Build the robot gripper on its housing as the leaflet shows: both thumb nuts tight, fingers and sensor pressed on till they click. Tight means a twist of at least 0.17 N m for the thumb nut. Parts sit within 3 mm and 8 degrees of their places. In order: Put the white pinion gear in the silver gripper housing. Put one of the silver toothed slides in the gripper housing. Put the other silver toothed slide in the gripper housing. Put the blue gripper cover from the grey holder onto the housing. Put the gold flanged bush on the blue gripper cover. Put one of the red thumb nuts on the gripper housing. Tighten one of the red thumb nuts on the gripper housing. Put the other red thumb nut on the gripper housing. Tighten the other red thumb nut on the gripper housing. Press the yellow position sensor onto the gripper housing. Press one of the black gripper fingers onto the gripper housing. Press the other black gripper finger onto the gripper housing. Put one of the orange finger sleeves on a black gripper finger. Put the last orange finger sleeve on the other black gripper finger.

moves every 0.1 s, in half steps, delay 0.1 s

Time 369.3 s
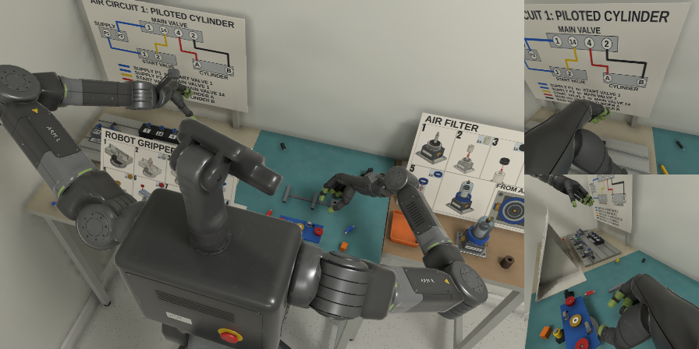C550 R551760437437575480470500595017t515524624i515569626m506543574r490540566l478539559e605723347 L448726499557581513522500402096t515512623i521394624m504394625r487393622l472396602e374651421

R571514542501576504500e513480458
R567518540500574503500
R560520537501570502500
R555522536502566503500
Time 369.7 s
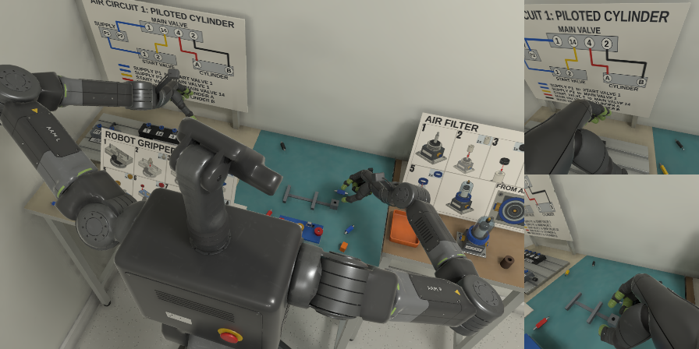C550 R565763447433573514521501598017t515524624i515569626m506543574r490540566l478539559e607719340 L448725498557581513522500402096t515512623i521394624m504394625r487393622l472396602e374651422

R552522536502564503500e474548489
R550522537502566503500e448586494
R554530539504572502500
R556534545504576502500
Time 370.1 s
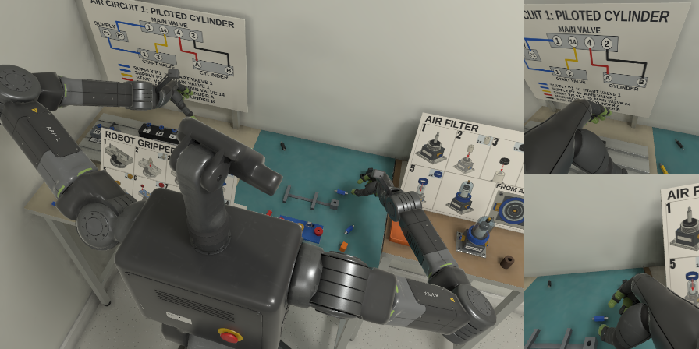C550 R576768457445571544563501578017t515524624i515569626m506543574r490540566l478539559e599733339 L448726498557581513522500402096t515512623i521394624m504394625r487393622l472396602e374651422

R553538548503578500500
R547540550503576500500
R534538549503570500500e388570574
R520532543503556500500e408544574
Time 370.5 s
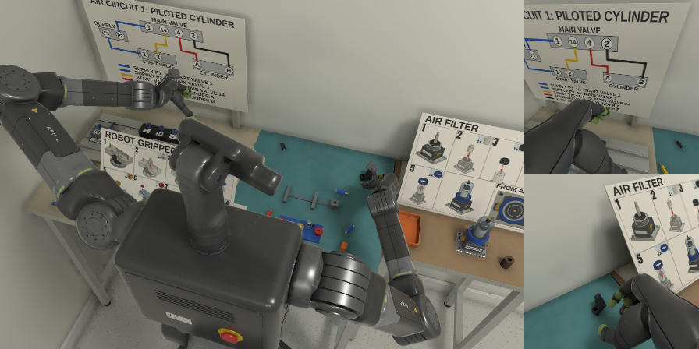C550 R588775468473569567593500537017t515524624i515569626m506543574r490540566l478539559e577751349 L448725498557581513522500402096t515512623i521394624m504394625r487393622l472396602e374651422

R508524534502542499500e428526561
R502516519499528498500
R499504508
R498500501500504500500
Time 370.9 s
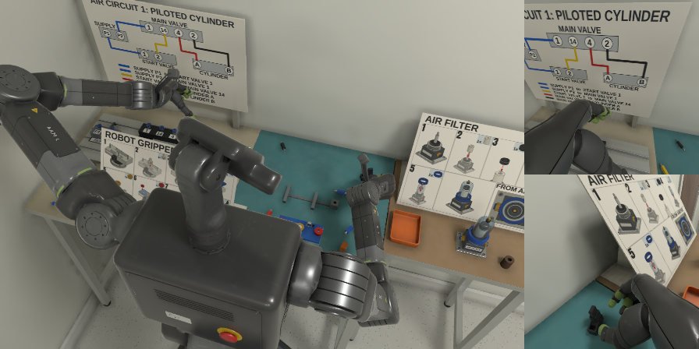C550 R590779474491568573599500512017t515524624i515569626m506543574r490540566l478539559e567755357 L448726499557581513522500402096t515512623i521394624m504394625r487393622l472396602e374651422

hold
hold
R500506507
R502514519
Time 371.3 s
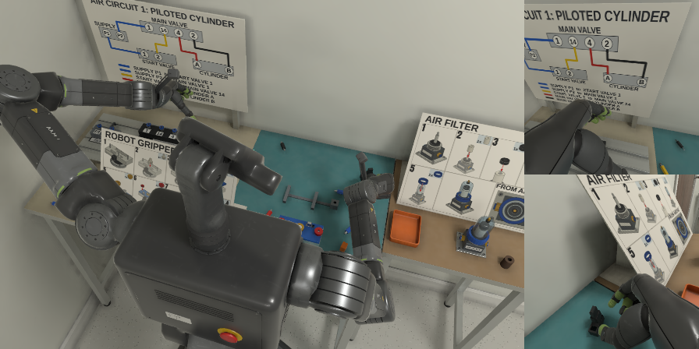C550 R590780475492568573599500511017t515524624i515569626m506543574r490540566l478539559e566755358 L448726499557581513522500402096t515512623i521394624m504394625r487393622l472396602e374651422

R503520528
R503520530
R502516526
R500510520
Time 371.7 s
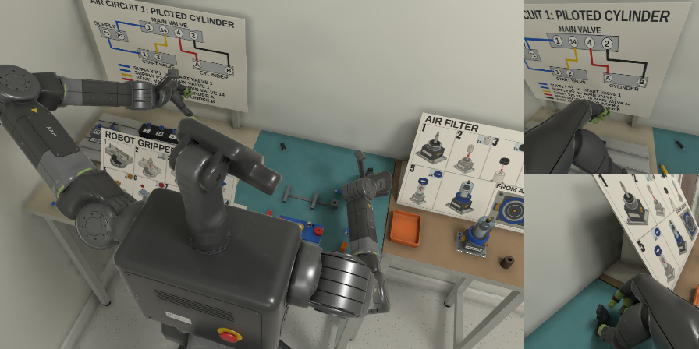C550 R590784481491568573599500512017t515524624i515569626m506543574r490540566l478539559e564753364 L448726499557581513522500402096t515512623i521394624m504394625r487393622l472396602e374651422

R503506510
R501502504t500504500i500496500
Rt500506500i500494500
Rt500506500i500494500
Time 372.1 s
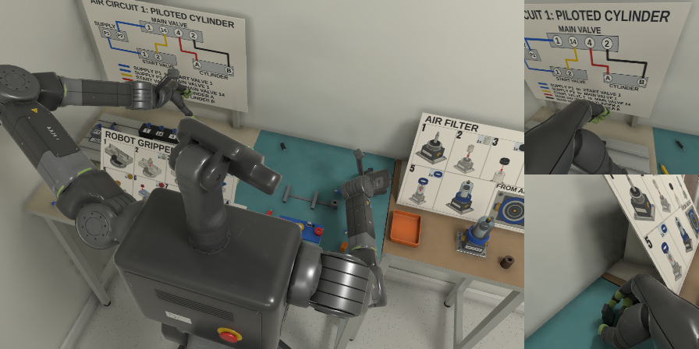C550 R590785483492568573599500511013t515527625i515566626m506543574r490540566l478539559e563753366 L448726499557581513522500402096t515512623i521394624m504394625r487393622l472396602e374651421

Rt500505500i500494500
Rt500504500i500494500
Rt500505500i501493500
Rt500503499i500496499
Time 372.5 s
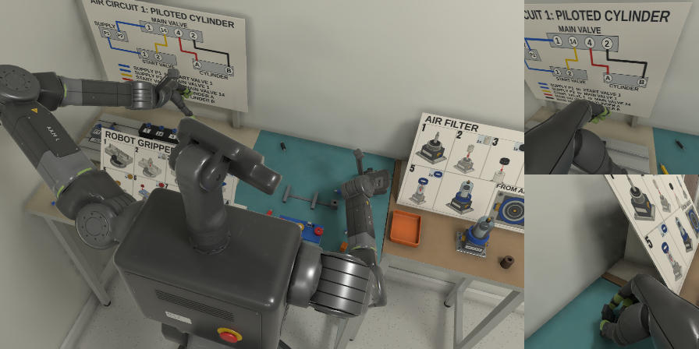C550 R590785483492568573599500511006t515531625i515561627m506543574r490540566l478539559e563753366 L448726499557581513522500402096t515512623i521394624m504394625r487393622l472396602e374651422

Rt501508498i502492497m500500498r500500498l501500499
Rt501513496i502487495m500500497r500500497l501500497
Rt501514495i502487495m500500497r500500497
Rt501515495i502486495m500500497r500500497l501500497
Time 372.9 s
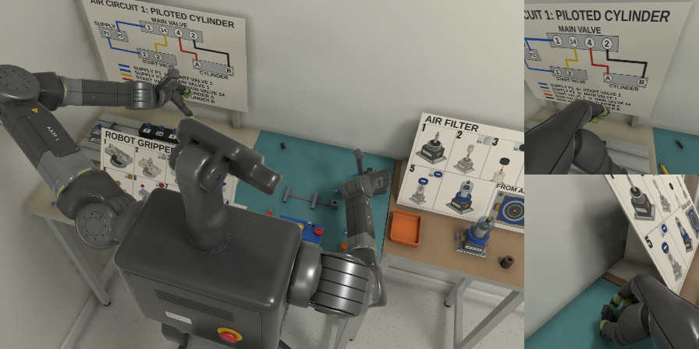C550 R590785483492568573599500511005t515531624i516560626m506543571r490540564l479539557e563753366 L448726499557581513522500402096t515512623i521394624m504394625r487393622l472396602e374651422

R502494499m500500497r500500497
R502488499t501514496m500500497r500500497l500500498
R502480499m500500497r500500497l500500498
R500476497
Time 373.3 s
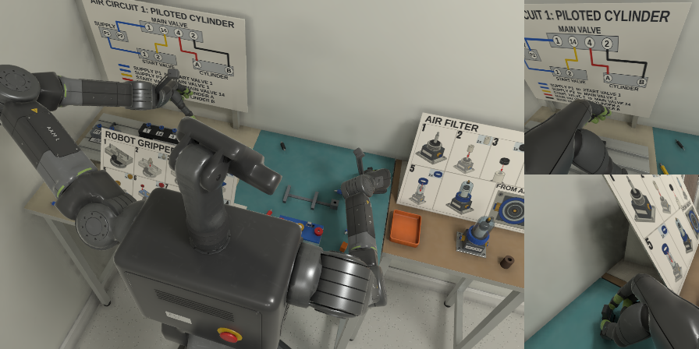C550 R590784483491568573599500511005t515531624i516560626m506544568r490540560l479539554e563753366 L448726499557581513522500402096t515512623i521394624m504394625r487393622l472396602e374651421

R500474497t502514496m500500497r500501497l500501498
R502476496
Rm500500497
R502494499
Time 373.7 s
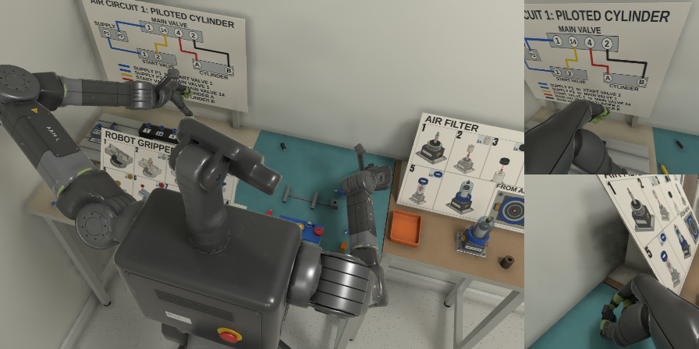C550 R590780483492568573599500511005t515531624i516560626m506544565r490541557l479540552e564752366 L448726499557581513522500402096t515512623i521394624m504394625r487393622l472396602e374651421

Rm500501498r499501499l500501499
hold
hold
R498486494500496500500r500501499
R492474489500490500500e521498484
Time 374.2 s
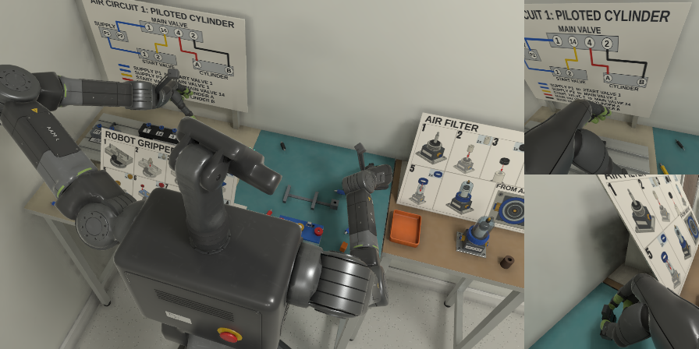C550 R590779483491568573599500512006t515531624i516560626m507545563r490542556l478541551e564752366 L448726499557581513522500402096t515512623i521394624m504394625r487393622l472396602e374651421

R472456473500482500500e531500464
R451446454500472500500e536502445
R432442439498464501500e540500430
R419444428498460501500e545496426
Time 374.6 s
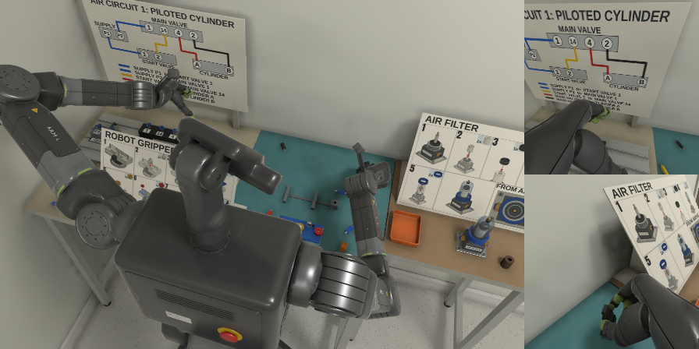C550 R581769475479568570596500529006t515531624i516560626m507545563r490542556l478541551e572753356 L448726499557581513522500402096t515512623i521394624m504394625r487393622l472396602e374651421

R412450426498458501500e543492428
R411456424498458501500e541486432
R408460424498456501500e541480434
R405466423498456501500e540478440
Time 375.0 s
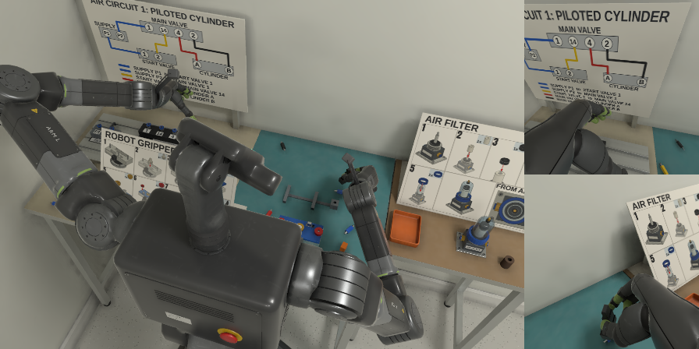C550 R562760459460569560583501555006t515531624i516560626m507545563r490542556l478541551e580750343 L448725498557581513522500402096t515512623i521394624m504394625r487393622l472396602e374651422

R404474422498458501500e536476445
R403478420498458501500
R404484422500458503500
R404492422500458503500
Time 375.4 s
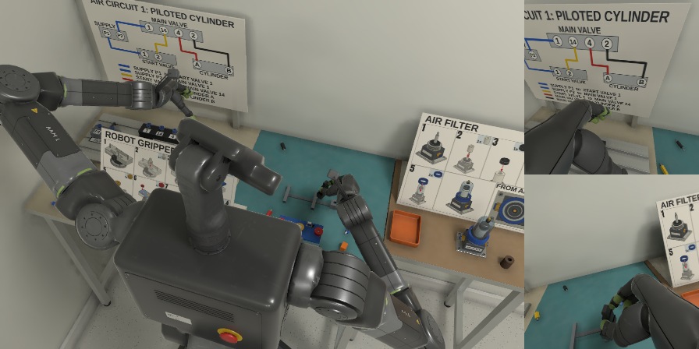C550 R543756442444570545564501577006t515531624i516560626m507545563r490542556l478541551e586746333 L448725498557581513522500402096t515512623i521394624m504394625r487393622l472396602e374651422

R408504427498460501500
R416514435500462500500
R437526450500468500500
R460534467498476501500
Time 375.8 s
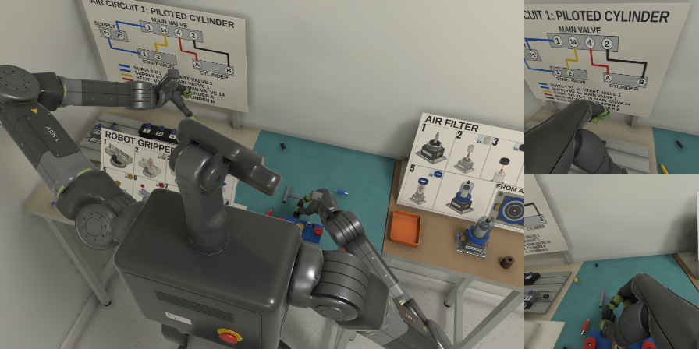C550 R526758428435570530542501591006t515531624i516560626m507545563r490542556l478541551e588743326 L448725498557581513522500402096t515512623i521394624m504394625r487393622l472396602e374651422

R481534484498484501500
R494526495500490500500
R499514498
R502504499
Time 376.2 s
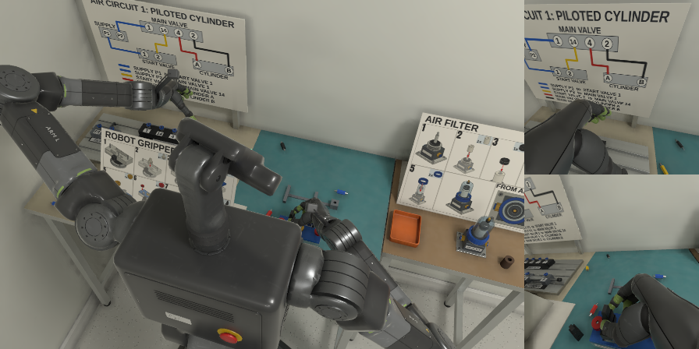C550 R523764425433570524535502594006t515531624i516560626m507545563r490542556l478541551e589742325 L448725498557581513522500402096t515512623i521394624m504394625r487393622l472396602e374651422

hold
hold
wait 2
Rt503514496i502487496r500501500
R501498502
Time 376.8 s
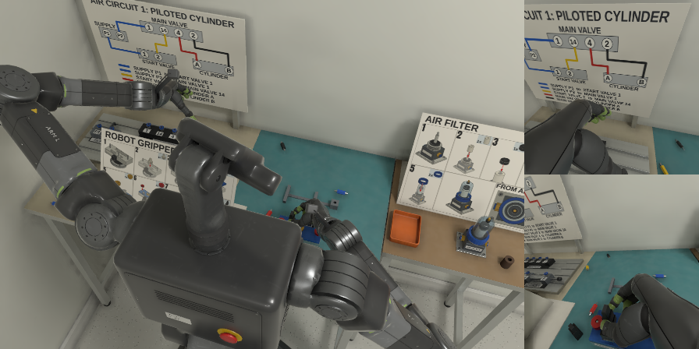C550 R523764425433570524535502594006t515531624i516560626m507545563r490543556l478541551e589742325 L448725498557581513522500402096t515512623i521394624m504394625r487393622l472396602e374651422

hold
hold
hold
R500502500503496500500
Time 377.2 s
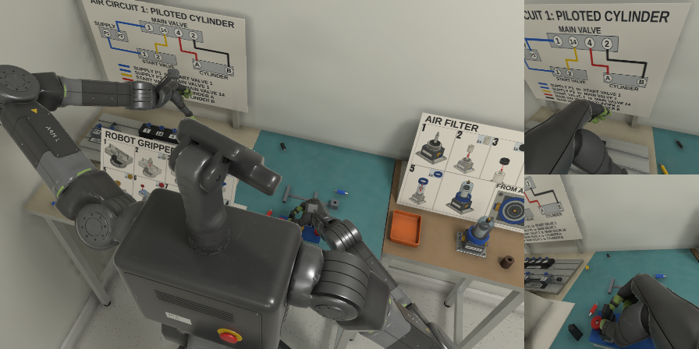C550 R523764425433570524535502594005t516532624i516560626m507545563r490543556l478541551e589742325 L448725498557581513522500402096t515512623i521394624m504394625r487393622l472396602e374651422

R500506500507494500500
R503508500
R502508499502498499500
R500506497
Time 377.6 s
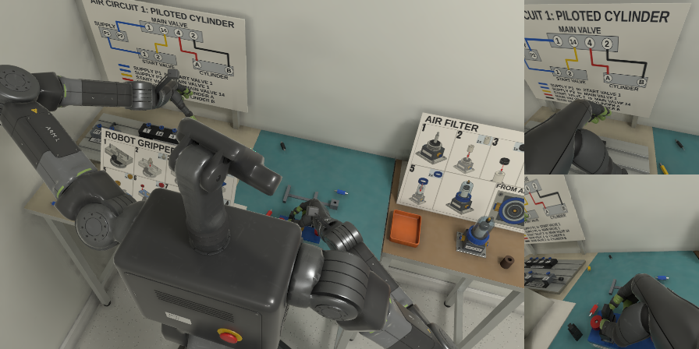C550 R523766426432570524532499595005t516532624i516560626m507545563r490543556l478541551e590742324 L448725498557581513522500402096t515512623i521394624m504394625r487393622l472396602e374651422

R499504496
R500504497
R500506500
R500506500
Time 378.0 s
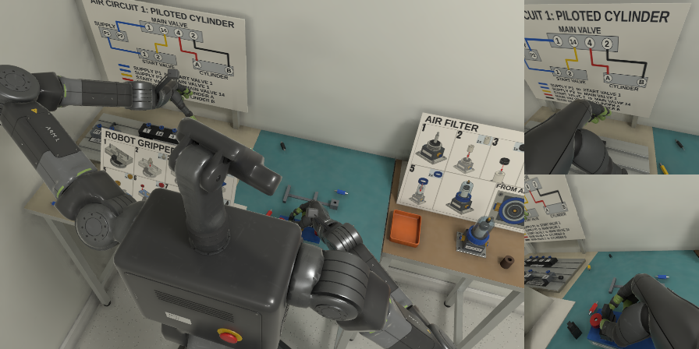C550 R523767425432570524532499595005t516532624i516560626m507545563r490543556l478541551e590742324 L448725498557581513522500402096t515512623i521394624m504394625r487393622l472396602e374651422

R498506501e502498503
R497504500e502500503
R498504501
hold
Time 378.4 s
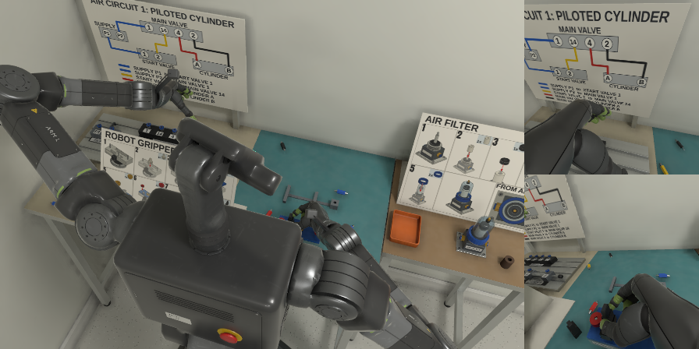C550 R522768426432570524532499595005t516532624i516560626m507545563r490543556l478541551e590742324 L448726498557581513522500402096t515512623i521394624m504394625r487393622l472396602e374651421

hold
hold
Rt501510497i502489496
Rt500504499i500496499
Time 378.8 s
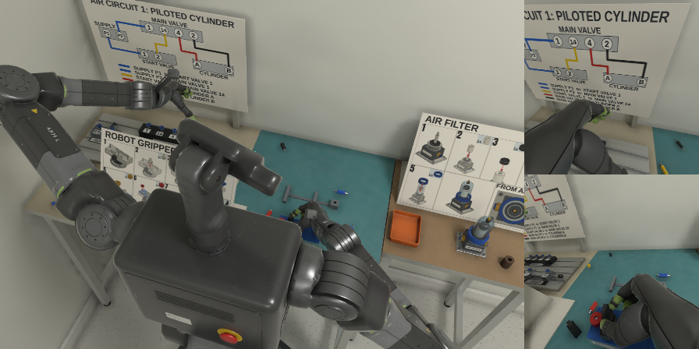C550 R522768426432570524532499595005t516532624i516560626m507545563r490543556l478541551e590742324 L448725498557581513522500402096t515512623i521394624m504394625r487393622l472396602e374651421

Rt500499500i500501500
R503500500501498502500t500499500i500501500
R504500502t500498500i500502500
R505502504500496503500t501498500i500502500
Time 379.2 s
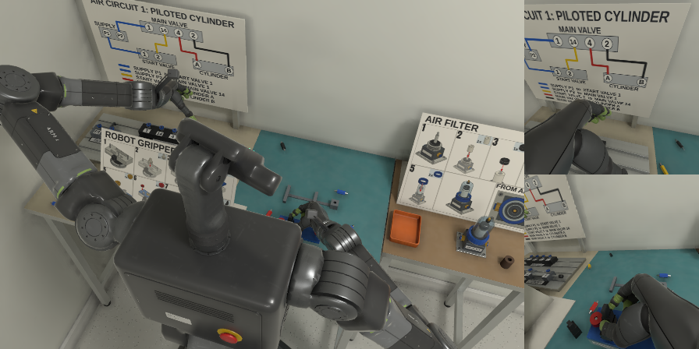C550 R523768426432569523531499595009t516530624i516562626m507545563r490543556l478541551e590742325 L448725498557581513522500402096t515512623i521394624m504394625r487393622l472396602e374651421

R506504505t500497500i499503500
R506508505500496503500
R504510502t500499500i500501500
R503512500
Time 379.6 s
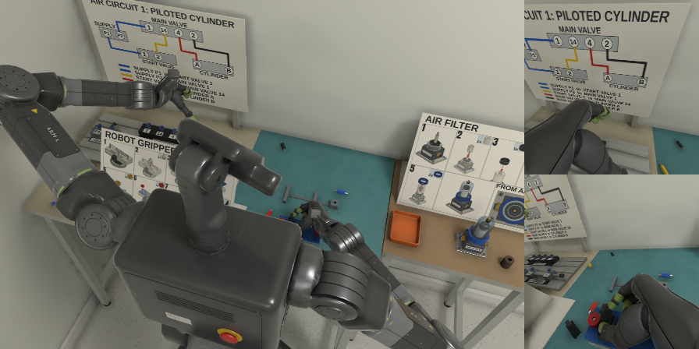C550 R523770427430568521529500596013t517527624i515565626m507545563r490543556l478541551e592740326 L448725498557581513522500402096t515512623i521394624m504394625r487393622l472396602e374651421

R503516498
R502516499
R502518499t496500500
R500518500t494500500
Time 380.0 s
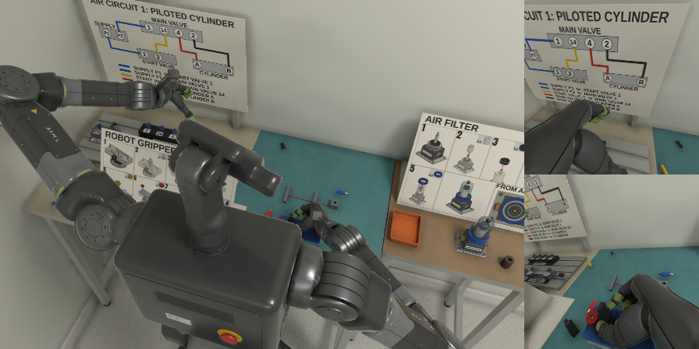C550 R524771427429567522529499596013t521527624i516565626m507545563r490543556l478541551e592740325 L448725498557581513522500402096t515512623i521394624m504394625r487393622l472396602e374651421

R500518500t492500500
Rt490500500
Rt489500500
Rt487500500
Rt486500500
Rt485500499
R501520502t484500499
R501522502t483500499
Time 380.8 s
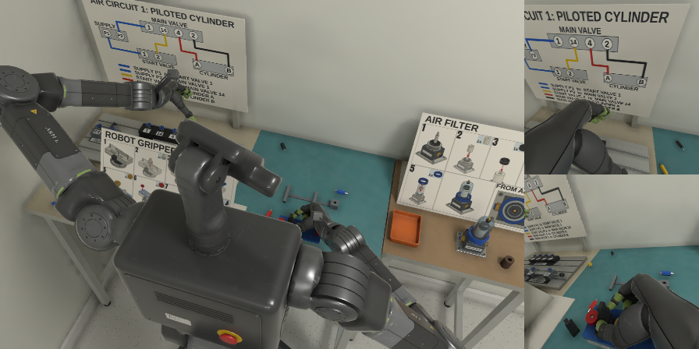C550 R524771427429567522529500596013t521527624i516565626m507545563r490543556l478541551e592740325 L448725498557581513522500402096t515512623i521394624m504394625r487393622l472396602e374651421

Rt483501499
Rt482501499
Rt481501499
Rt480501499
Rt479501499
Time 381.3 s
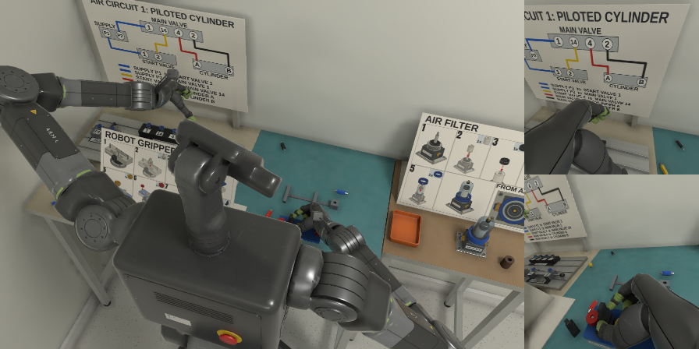C550 R524771427428567521529500596012t520527624i516565626m507545563r490543556l478541551e592740326 L447725498557581513522500402096t515512623i521394624m504394625r487393622l472396602e374651421

R498514497t479500498
R492502493t479500498
R491494492498502497500t479499498
R498494494t482497498
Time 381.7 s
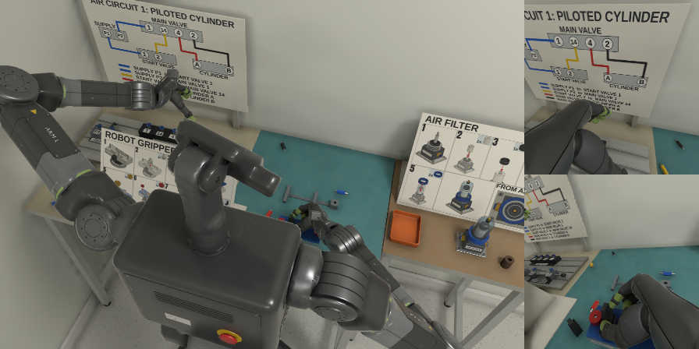C550 R522769426429567521529500596008t510531623i516565626m507545563r490543556l478541551e591741325 L447725498557581513522500402096t515512623i521394624m504394625r487393622l472396602e374651421

R502496496t488495499
R503498498t493495500i500497499m500499503r500499502l500499502
R503500498t505496502i500492500m500499511r500497510l501498509
Rt509497502i500493500l501498508
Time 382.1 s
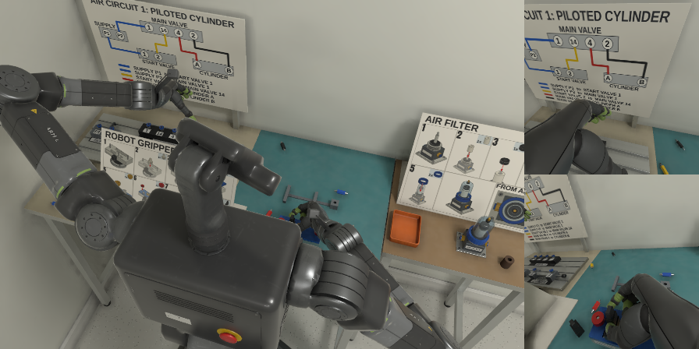C550 R522768426430568521529500596008t506529623i516562626m507543567r490541560l478540554e591741325 L448725498557581513522500402096t515512623i521394624m504394625r487393622l472396602e374651421

Rt509499501i500496500
Rt506506499i501495498r500500501l500500501
Rt503511497i502491496m500500498r500501498l500500498
Rt502514497i502487495m500500497r500500497
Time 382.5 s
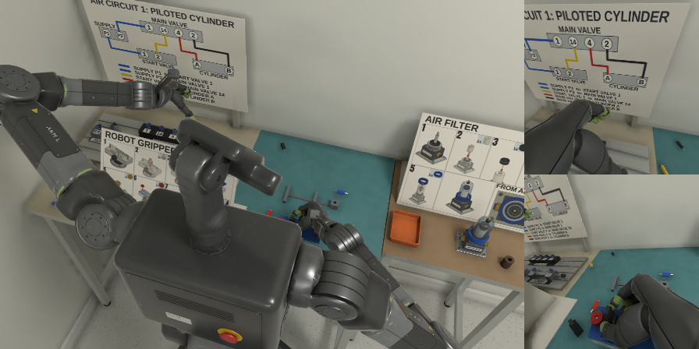C550 R522769426430568521529500596006t515530624i516560626m507544573r490540565l479539559e591741325 L448725498557581513522500402096t515512623i521394624m504394625r487393622l472396602e374651421

Rm500500497r500500497l501500497
R502496499m500500497r500500497
Rm500500497r500500497l501501498
R502494499m500500497r500500497l500500498
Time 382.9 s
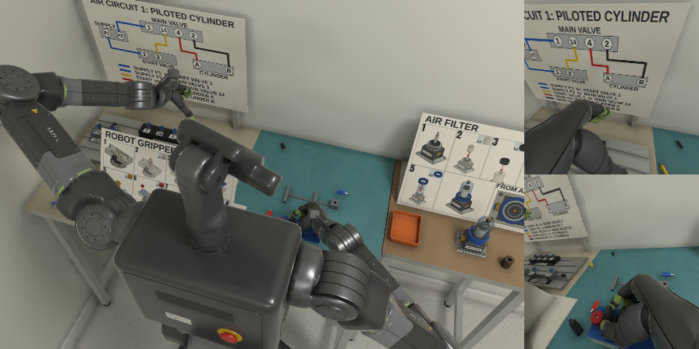C550 R522769425430568521529500596005t515531624i516560626m507544569r490540561l479539556e591741325 L448725498557581513522500402096t515512623i521394624m504394625r487393622l472396602e374651421

hold
R502492499m500500497r500501497l500500498
hold
hold
